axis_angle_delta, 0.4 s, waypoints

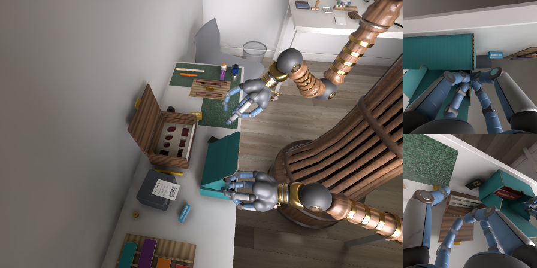R 658 -72 166, 63 9 -77, 44 78 45, 111, tips 0 -76 184, -5 0 161, 0 55 186, -39 0 178. L 742 207 98, 82 -38 -42, 3 77 -64, 4, tips 0 12 173, 8 -1 176, -2 -11 176, -13 2 177. Base. Camera 859 462 831, -7 -57 -82, -99 15 -2

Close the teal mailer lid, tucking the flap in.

right position: 0.0 0.0 0.0; gripper: 17.1; thumb: 0.0 -3.9 -0.9; index: -1.5 0.0 -1.7; middle: 0.0 2.6 0.0; ring: -0.8 0.0 0.1
left position: 0.0 -0.1 -0.1; rotation: 0.47 0.20 0.86 0.4; gripper: 0.0; thumb: 0.2 -0.4 -0.2; index: -1.9 0.1 -1.3; middle: 0.2 1.9 -1.2; ring: 1.5 -1.1 -0.9
base: 0.0 0.0 0.0
